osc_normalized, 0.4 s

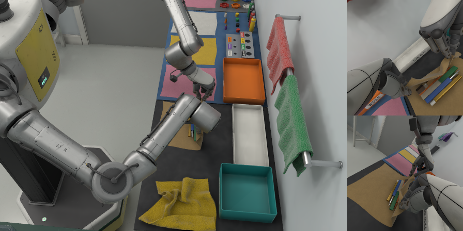R 646 -24 76, 0 2 -100, 5 100 2, 0, tips 17 43 136, 18 57 136, 7 48 68, -11 46 60. L 658 131 74, 2 -1 -100, -99 15 -3, 0, tips 16 -39 136, 18 -53 135, 7 -49 68, -12 -47 60. Base. Camera 608 -766 1036, -5 64 -77, 100 7 0

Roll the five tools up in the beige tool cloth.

[0.004, 0.001, 0.038, 0.000, 0.000, 0.000, 0.99, 0.000, 0.000, 0.000, 0.000, 0.000, 0.000, 0.000, 0.000, 0.000, 0.000, 0.000, 0.000, -0.031, 0.006, 0.049, 0.000, 0.000, 0.000, 1.00, 0.000, 0.000, 0.000, 0.000, 0.000, 0.000, 0.000, 0.000, 0.000, 0.000, 0.000, 0.000, 0.000, 0.000, 0.000]
